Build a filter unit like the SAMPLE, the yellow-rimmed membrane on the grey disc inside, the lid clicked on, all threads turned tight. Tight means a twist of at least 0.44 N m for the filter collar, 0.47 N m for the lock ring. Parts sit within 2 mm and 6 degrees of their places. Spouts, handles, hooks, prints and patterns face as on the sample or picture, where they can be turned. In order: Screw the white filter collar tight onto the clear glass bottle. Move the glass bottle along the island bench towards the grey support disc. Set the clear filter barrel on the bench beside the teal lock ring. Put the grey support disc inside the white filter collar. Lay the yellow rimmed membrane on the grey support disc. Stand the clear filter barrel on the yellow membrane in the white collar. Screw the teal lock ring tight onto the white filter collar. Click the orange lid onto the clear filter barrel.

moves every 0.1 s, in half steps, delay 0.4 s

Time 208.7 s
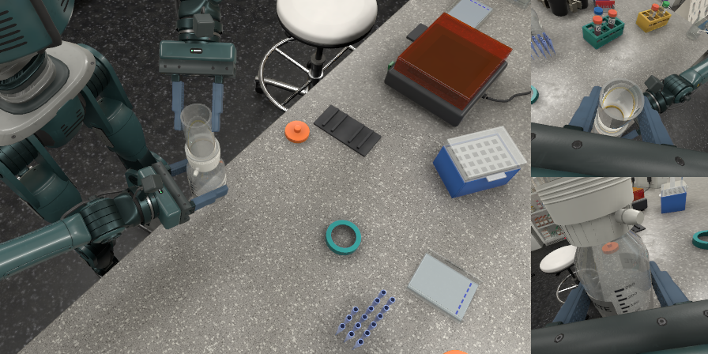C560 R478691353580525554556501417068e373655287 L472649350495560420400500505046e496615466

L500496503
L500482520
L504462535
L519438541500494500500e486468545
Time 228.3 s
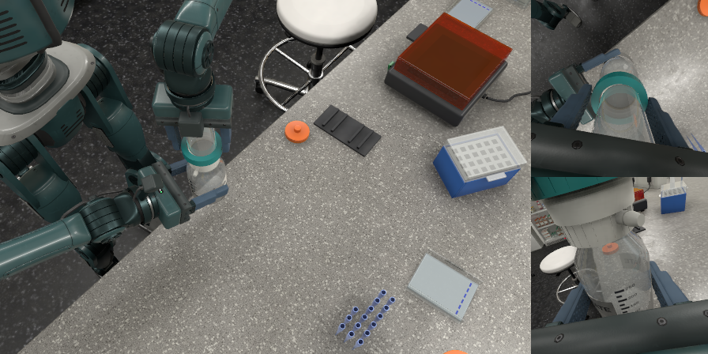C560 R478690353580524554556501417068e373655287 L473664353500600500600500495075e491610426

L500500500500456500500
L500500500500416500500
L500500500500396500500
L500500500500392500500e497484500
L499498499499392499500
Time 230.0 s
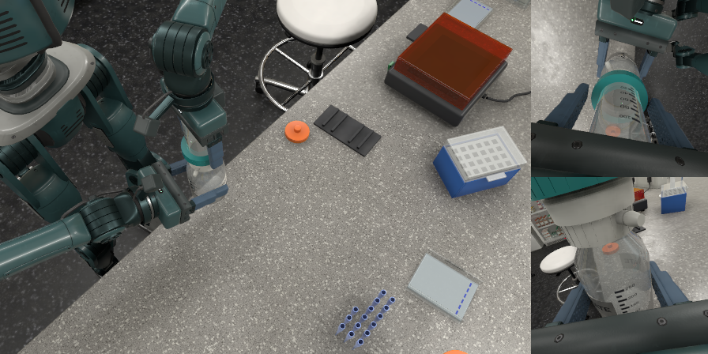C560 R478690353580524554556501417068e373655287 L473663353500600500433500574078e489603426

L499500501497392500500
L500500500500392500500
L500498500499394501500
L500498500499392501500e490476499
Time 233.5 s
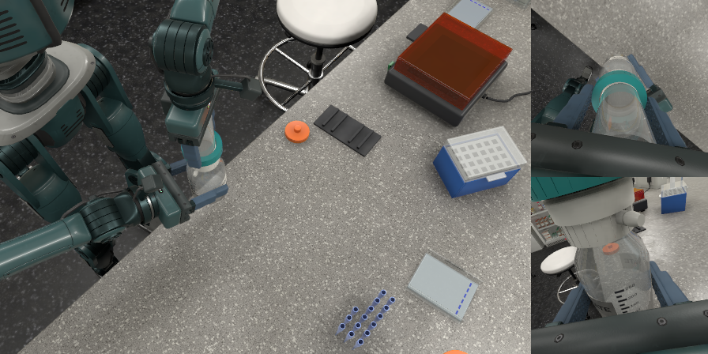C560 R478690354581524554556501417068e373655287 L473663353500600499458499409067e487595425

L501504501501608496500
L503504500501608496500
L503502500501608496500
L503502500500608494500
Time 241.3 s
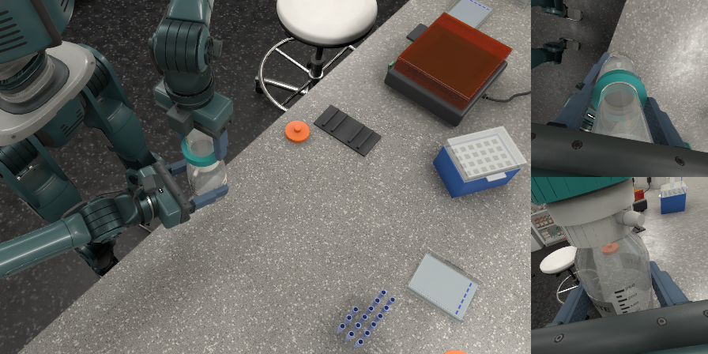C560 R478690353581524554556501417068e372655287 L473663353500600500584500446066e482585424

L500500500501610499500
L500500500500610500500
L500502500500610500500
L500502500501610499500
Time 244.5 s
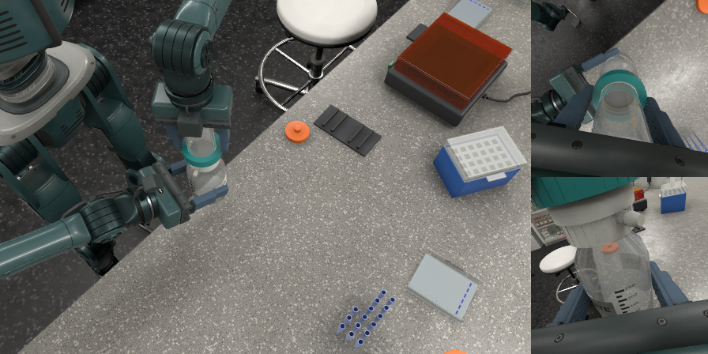C560 R478690353580525554556500417068e372656287 L473664353500600499600500492066e491610426

L500496500
L500494500500492500500
L500496500499456499500
L499498499499416499500
L500500500499398501500
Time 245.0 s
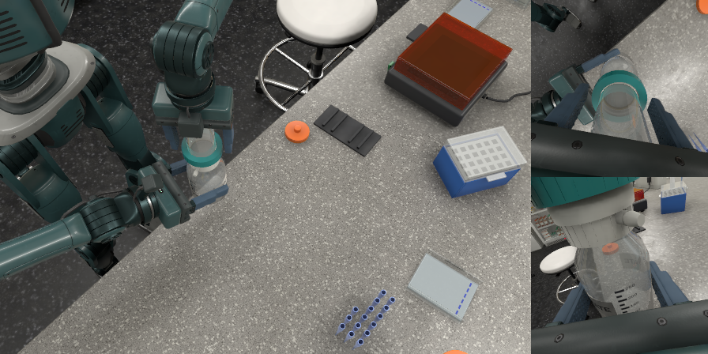C560 R478690353581524554556501417068e372655287 L473664353500600500600500492078e491610425

L500500500499394501500e499486501
L500500500500394500500
L500498500500394500500
L500500500497394500500
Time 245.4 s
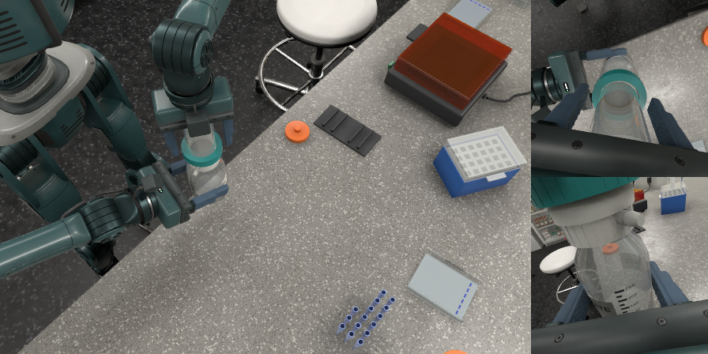C560 R478690353581524554556500417068e372655287 L473663352500600500594500534078e491609425

L500500500497394500500
L499500501500394500500
L500498500500402500500e496484499
L500500500500438500500
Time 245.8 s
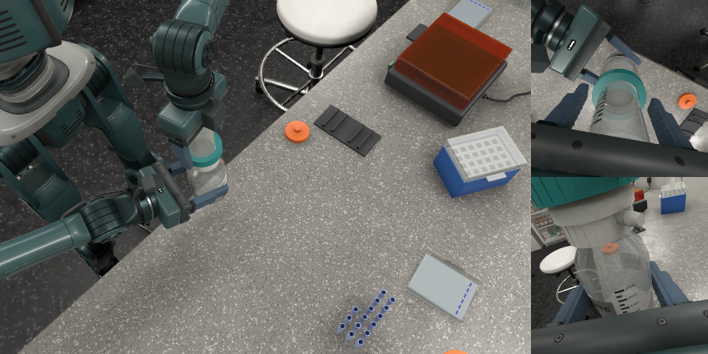C560 R478690353581524554556500417068e373655287 L473663352500600500541500591078e490606425

hold
L499500501500496500500
hold
hold
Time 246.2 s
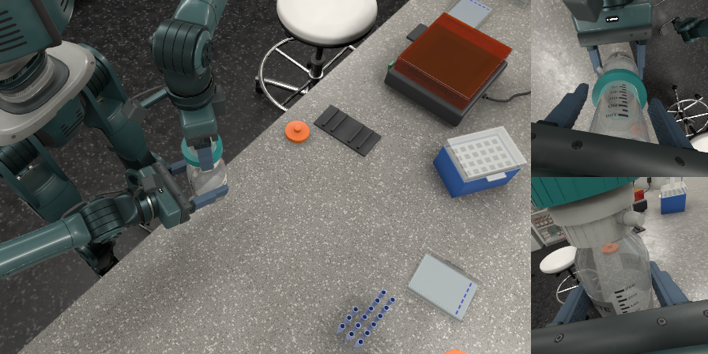C560 R478690353581524554556500417068e373655287 L473663352500600500469500595078e490604425

L500506500
L500514500
L500518500
L500518500500494500500
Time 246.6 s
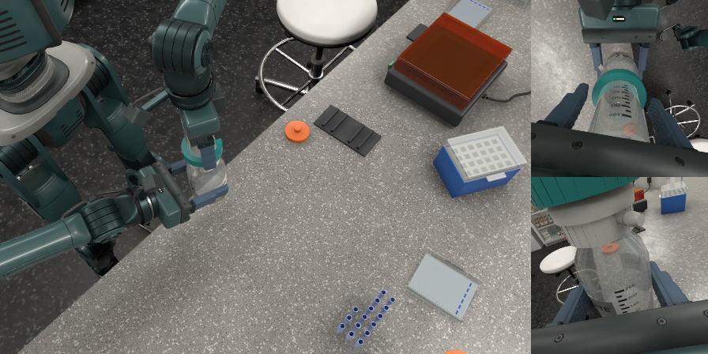C560 R478690353581524554556500417068e373655287 L473663353500600500465500594078e490604425

L500514500500456500500
L501512501499414499500
L500512500499394499500
L500512500500390500500e496488499
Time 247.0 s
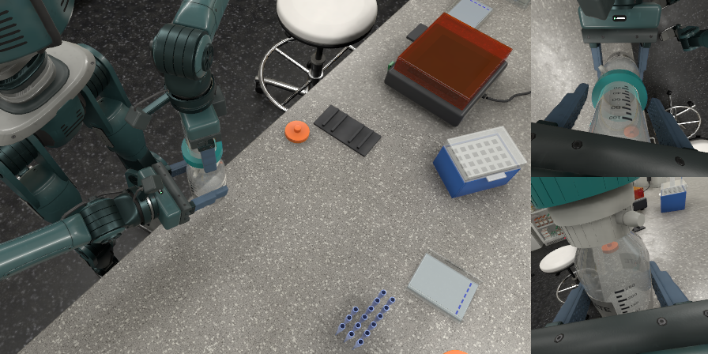C560 R478691353580525554556501417068e373655287 L473665352500600500464500593078e490604425

L500512500500390500500
L500512500499398499500
L500514503500436500500
L500514503500476500500
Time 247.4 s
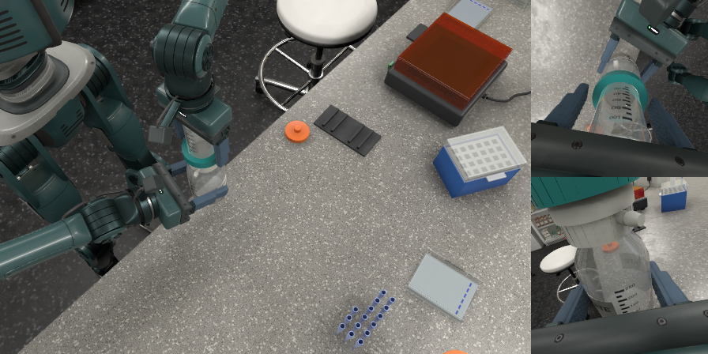C560 R478691354580525554556501417068e373655287 L473665352500600500416500555078e490603425

hold
hold
L501514501500498500484
hold
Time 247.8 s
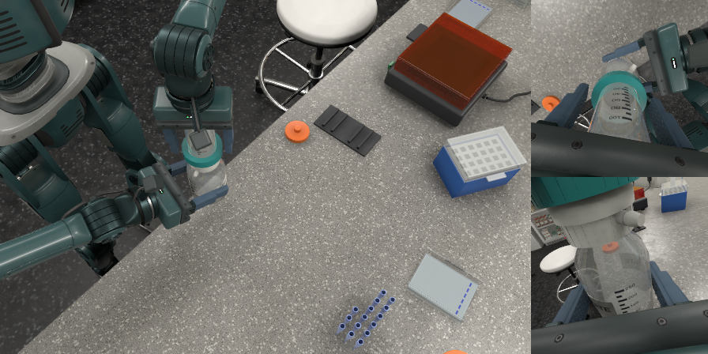C560 R478691354580525554556501417068e373655287 L473665353499600500400499500078e489601425

hold
L500514500
hold
L500514500500500497493
L500514500500506497504
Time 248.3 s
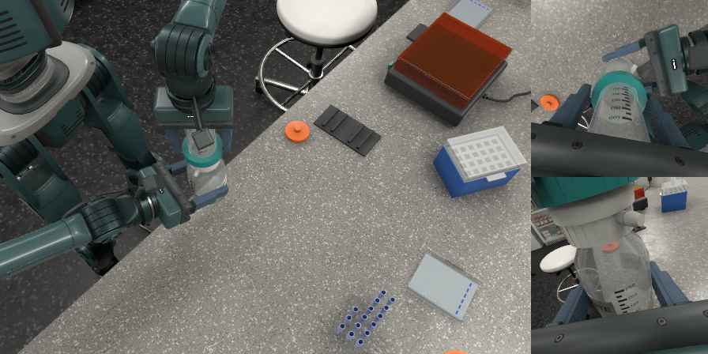C560 R478691354580525554556501417068e373655287 L473665353499600500400499498067e489601425

L500514500501540499500
L500516503501576499500
L500514503501592499500
L501514504501596499500
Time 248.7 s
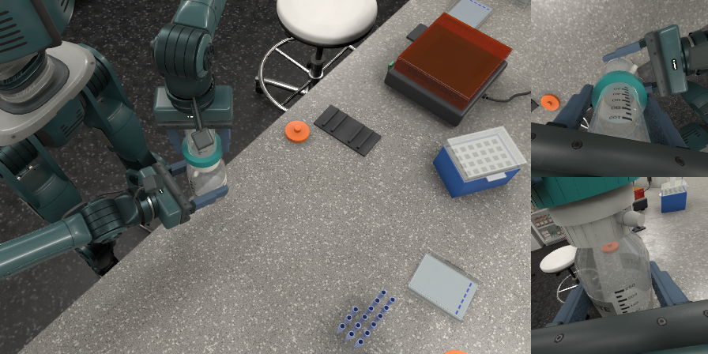C560 R478691353580524554556501417068e373655287 L473665352500600500400500499067e489600425

L500514503501596499500
L500514503503596497500
L500514503503596497500e501510499
L500514503503596497500e501508499
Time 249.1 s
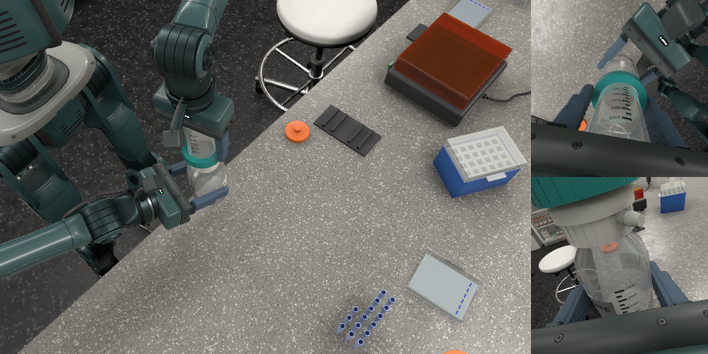C560 R478691353581524554555500417068e372656287 L473665352500600499414500550067e490603425

L500514503501596499500
L500514503501596499500
L500516503501598499500
L500516503503594497490
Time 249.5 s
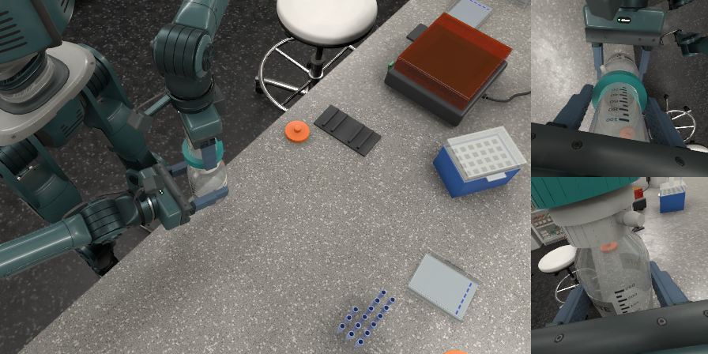C560 R478691353581525554555500417068e372656287 L473665352500600499467501594067e490605426

L501514501503582497500
L500514503503568500500
L500512506503552500500
L499512507503536497500
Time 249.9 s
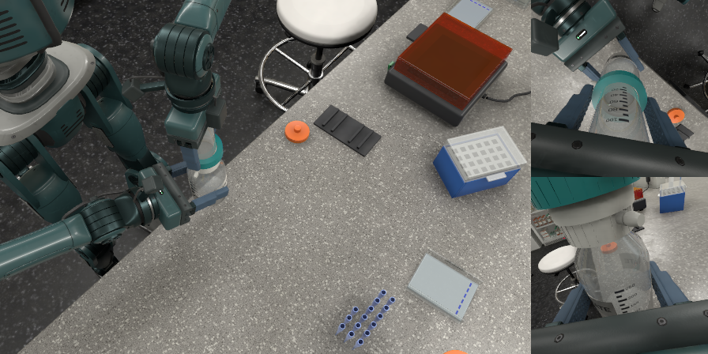C560 R478691353581525554555500417068e372656287 L473665352499600499536501593067e491607426

hold
L499512510504514499500
hold
L499510510
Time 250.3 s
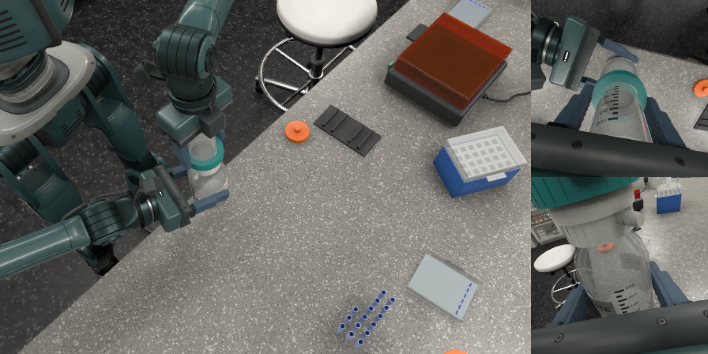C560 R479692351582525552554498416068e371658288 L473665351499600498569502573066e491609426

L499510510507512499500
L499510510507524499500
L499510510506534497500
L497510511506528497500
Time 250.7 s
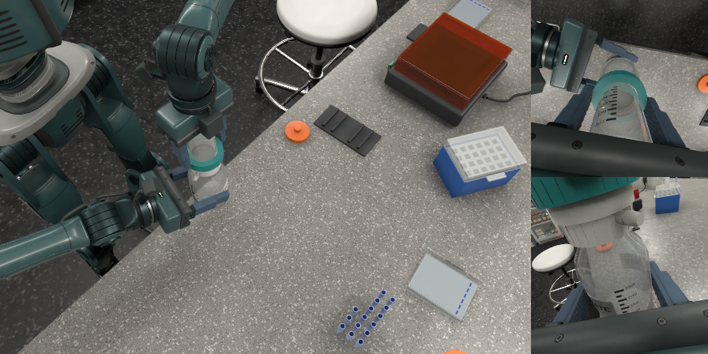C560 R479692351582525552554497416068e370659289 L473665351499600497571503570066e491609426

L497510511507518499500
L497510511507514499500
hold
L499510513507510499500
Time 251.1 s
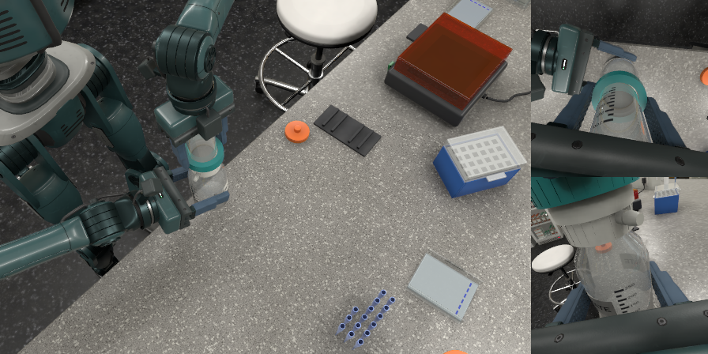C560 R479692351582525551553497416068e370659289 L473665351499600497578502563066e491609426

L499508513507492499500
L499508510507474499500
L503508503503458497500
L503514497499452496500
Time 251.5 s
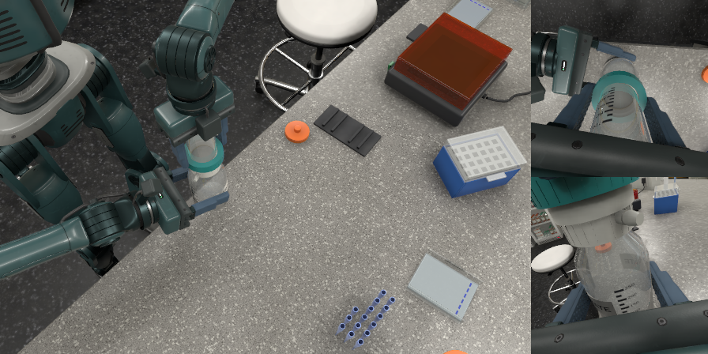C560 R479692350582525551553497415068e369660289 L473666351499600497579502562066e491609426

L503516497496450496500e500494503
L503516497496450496500
L503516497499450496500
L503516497499454496500
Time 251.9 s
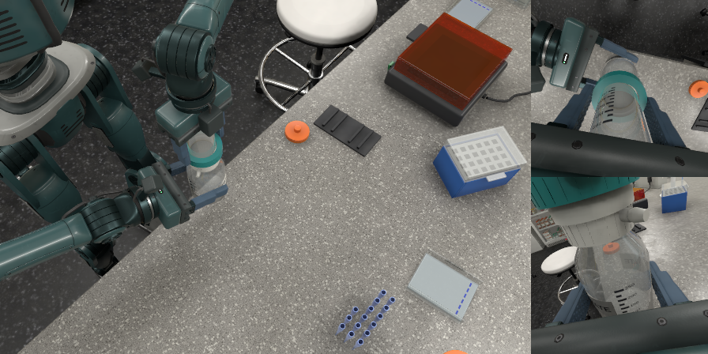C560 R478691354580524555556502417068e374653286 L473665353498600501565500576066e491609425

L501516499499472496500
L501514499
L501514499499498496500
hold
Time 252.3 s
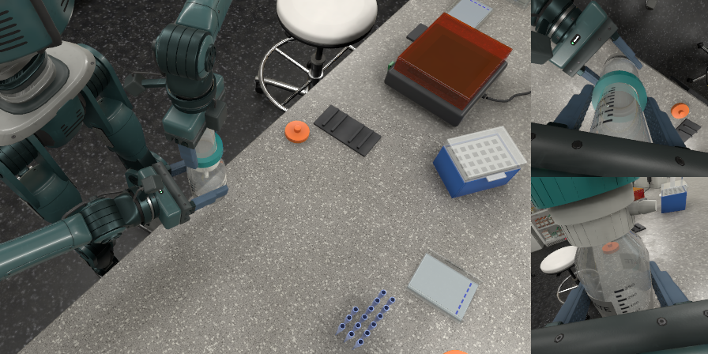C560 R478691354580524554556501417068e373654287 L473665353498600501534500594066e491607425

L501516499499504496500
L501514499499526496500
L501514499499552496500
L501512499500564497500
L503512500500564497500
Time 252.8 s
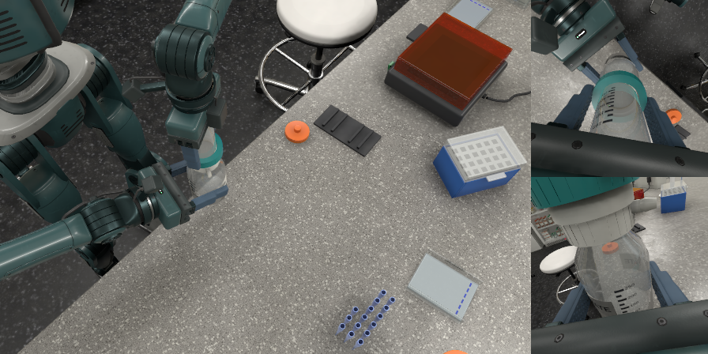C560 R478691353581524554556501417068e373655287 L473665353499600501526500596066e490607425

L500512500500554497500
L500510500500544497500
L499510501500534497500
L500510503500526497500
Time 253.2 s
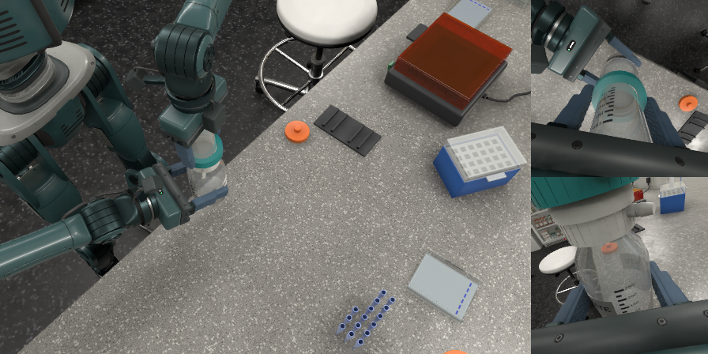C560 R478691353581524554555500417068e373655287 L473665353499600500554500584066e491608425

L500510503501518499500
hold
hold
hold
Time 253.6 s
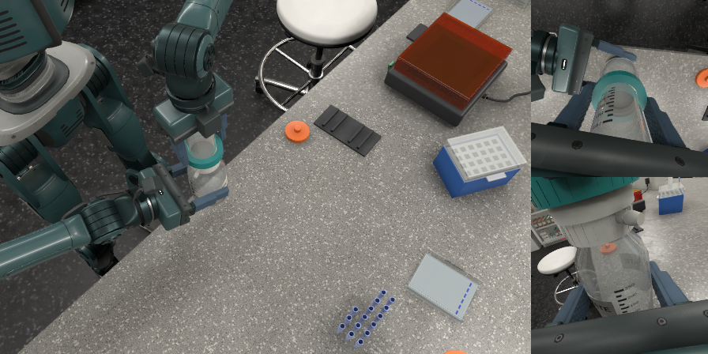C560 R478691352581524553555500416068e372656287 L473665352499600500577501564066e491608426

L497502511507500499500
R493490521508494503520 L497500511506490500500
L500500506504490499500
hold
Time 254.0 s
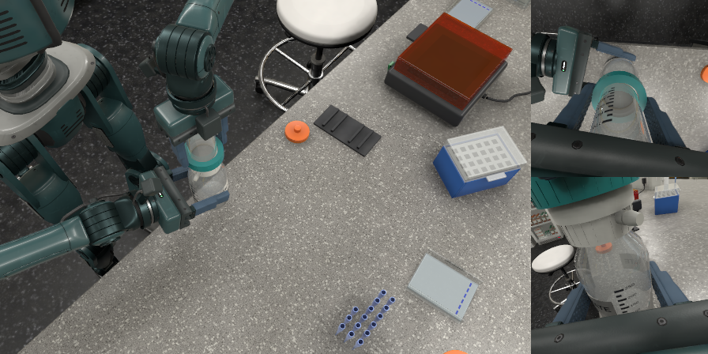C560 R479691351582525551554497416068e369659289 L473665351499600497579502561066e491609426

hold
hold
R499502501499500501500
L500496500
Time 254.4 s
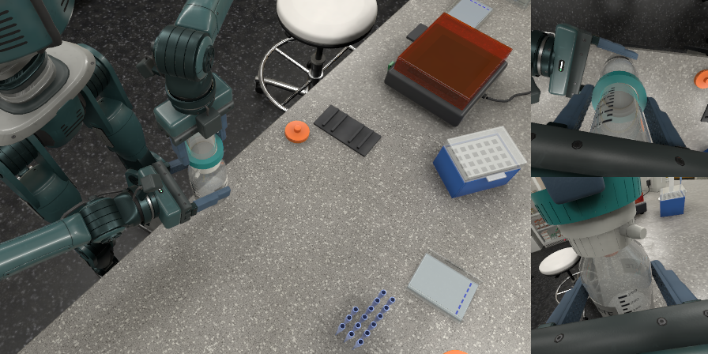C560 R478690353581523554555500417084e373655287 L473666353500600501576500565066e491609425

hold
R500498500 L500496500499502499500
R500484500504498496500 L500498500500514500500
R500468500507496490500 L500498500500526500500
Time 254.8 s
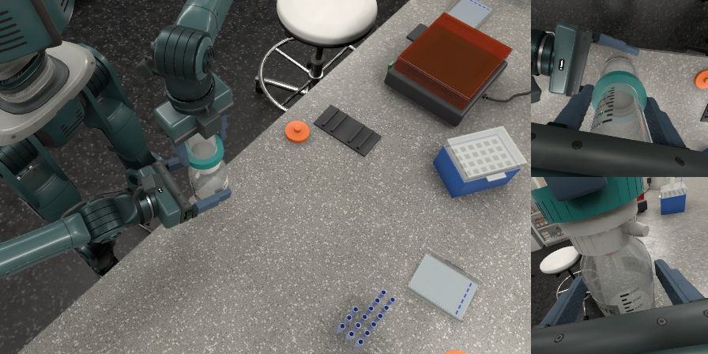C560 R478690353581524554556501417088e372655287 L473665353500600500576500565066e491609425

R500458497507496490500 L500498500500532500500
R497456500508496489500 L500498500500534500500
R497452500508496489500 L499498501500534500500
R497452500508496489500 L500498500500532500500
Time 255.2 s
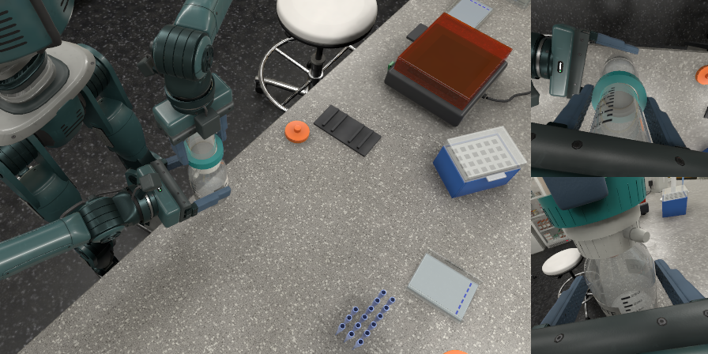C560 R478687353581521555556501417088e374652286 L473665353500600500580500560066e491609425

R499456501508498489500 L500498500500518500500
R500464500507498490500 L500496500500506500500
R500478500504498493500
hold
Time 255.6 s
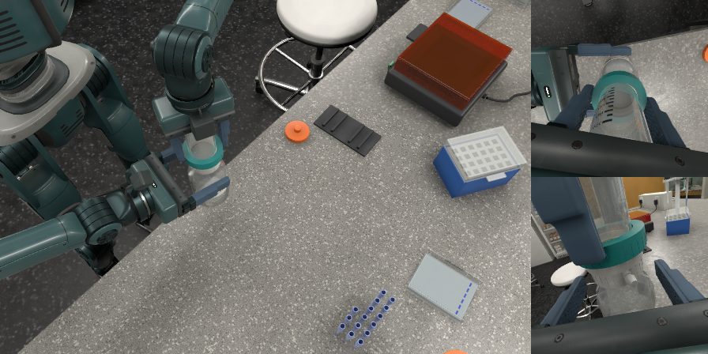C560 R478677353580511559559501419088e377643283 L473665353500600500593500538066e491609425

L500498500
hold
R500500500500500500472
R500504497
